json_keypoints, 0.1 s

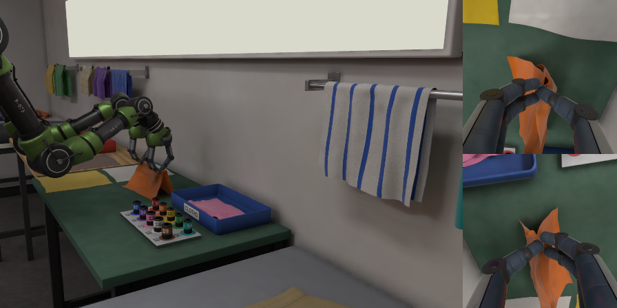R 617 -91 107, 0 0 -100, -100 4 0, 0, tips 0 -4 142, 12 9 145, -12 12 145. L 617 93 106, 0 0 -100, 100 1 0, 0, tips 0 5 143, 12 -8 145, -12 -7 145. Base. Camera 18 -1484 487, 53 82 -21, 84 -54 0
{"right": {"points": [617.0, -90.8, 226.5, 627.0, -91.5, 106.5, 607.0, -90.6, 106.5], "thumb": [0.0, -3.9, 142.5], "index": [11.5, 9.0, 145.2], "middle": [-11.5, 12.1, 144.5]}, "left": {"points": [616.7, 92.9, 226.4, 626.8, 92.9, 106.4, 606.8, 92.6, 106.4], "thumb": [0.0, 4.6, 142.6], "index": [11.5, -8.2, 144.5], "middle": [-11.5, -6.9, 145.0]}, "base": [0.0, 0.0, 0.000]}

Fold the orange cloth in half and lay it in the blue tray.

{"right": {"points": [617.4, -91.5, 245.7, 627.3, -92.3, 125.7, 607.3, -91.2, 125.8], "thumb": [0.0, 1.4, 139.7], "index": [11.5, 1.3, 142.1], "middle": [-11.5, 8.6, 143.3]}, "left": {"points": [617.9, 92.9, 245.6, 627.8, 92.9, 125.6, 607.8, 92.6, 125.6], "thumb": [0.0, -1.0, 139.8], "index": [11.5, -3.2, 142.6], "middle": [-11.5, -1.8, 142.5]}, "base": [0.1, 0.0, 0.000]}
